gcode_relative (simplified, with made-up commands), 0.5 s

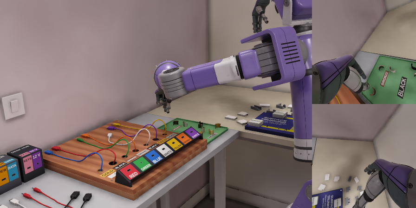R 562 -368 438, -44 18 -88, 83 -29 -47, 96, tips 15 -12 123, 21 106 124, 4 106 125, -13 107 122. L 605 199 109, -7 2 -100, -97 22 7, 5, tips 15 -33 124, 15 -61 126, 6 -44 74, -10 -41 66. Base. Camera -763 1141 645, 80 -52 -29, -55 -83 -5

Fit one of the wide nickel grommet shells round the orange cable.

T2 G91 G1 X39.2 Y-64.5 Z-44.3 A-0.3 B-0.7 C0.4 S4.5
